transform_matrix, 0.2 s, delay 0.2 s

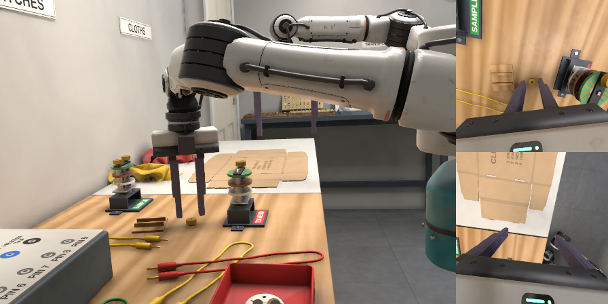R 528 -243 152, 0 0 -100, -91 -40 0, 128. L 575 108 33, 0 0 -100, -73 -69 0, 34. Base. Camera 15 770 294, 56 -81 -17, -83 -56 -6
right matrix: 0.405 -0.914 0.005 0.528 -0.914 -0.405 0.001 -0.243 0.001 -0.005 -1.000 0.152; gripper: 0.128
left matrix: 0.687 -0.727 0.000 0.575 -0.727 -0.687 0.000 0.108 0.000 0.000 -1.000 0.033; gripper: 0.034
base: 0.000 0.000 0.000

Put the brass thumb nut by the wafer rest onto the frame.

right matrix: 0.405 -0.914 0.005 0.528 -0.914 -0.405 0.001 -0.243 0.001 -0.004 -1.000 0.152
left matrix: 0.686 -0.727 0.000 0.575 -0.727 -0.686 0.000 0.108 0.000 0.000 -1.000 0.016; gripper: 0.000
